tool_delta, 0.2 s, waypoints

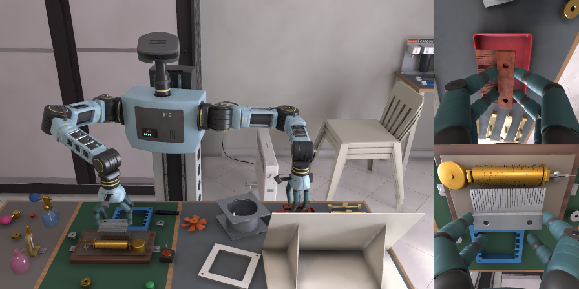R -340 837 1115, 1 100 0, -100 1 0, 91, tips 18 -52 131, 19 55 131, -19 39 132, -19 -38 131. L 290 854 1226, 0 100 1, -18 -1 98, 19, tips 19 16 131, 19 -19 131, -19 -19 131, -19 17 131. Base. Camera 1733, 0 45 89, 100 0 0

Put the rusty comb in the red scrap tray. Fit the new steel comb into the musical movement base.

R499500499500500500485t500509501i500486502m500500500r500500500 L500501506500500500485t500493498i500510497m500510497r500491497 B500500500
